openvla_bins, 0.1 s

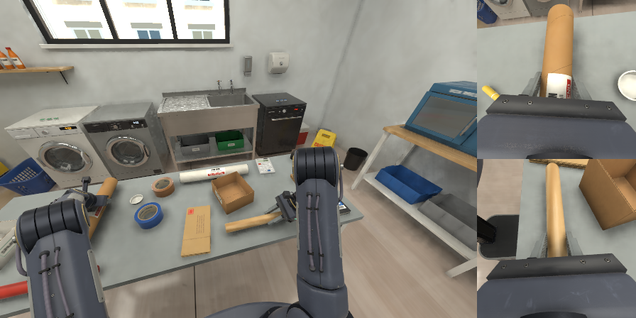R 137 264 715, -73 59 34, -24 -69 68, 37. L -674 206 776, -34 25 91, 94 4 34, 59. Base. Camera 672, 0 -80 -60

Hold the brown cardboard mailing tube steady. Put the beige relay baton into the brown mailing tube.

128 118 121 128 128 128 0 129 117 118 128 129 129 113 128 128 128
